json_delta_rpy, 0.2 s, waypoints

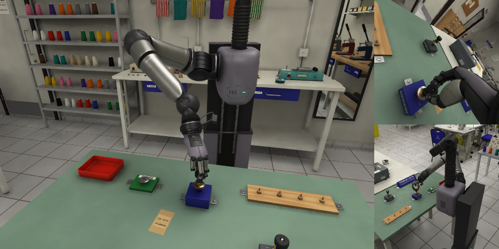R 488 -153 101, 0 0 -100, 96 27 0, 20, tips 13 22 104, 20 55 105, 6 56 105, -9 36 47. Base. Camera 1029 -161 501, -91 -5 -42, -5 100 0

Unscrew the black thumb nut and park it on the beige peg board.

{"arm": {"position": {"x": -0.1, "y": -0.2, "z": 0.3}, "rotation": {"roll": 0.1, "pitch": 0.0, "yaw": -2.5}, "grip": 0.08, "thumb": {"thumb_x": 0.1, "thumb_y": 1.0, "thumb_z": 0.0}, "index": {"index_x": 0.1, "index_y": 0.0, "index_z": 0.0}, "middle": {"middle_x": -0.1, "middle_y": 0.0, "middle_z": 0.0}, "ring": {"ring_x": 0.0, "ring_y": 0.0, "ring_z": -0.1}}, "base": {"forward": 0.1, "left": -0.1, "turn_left": 0.0}}
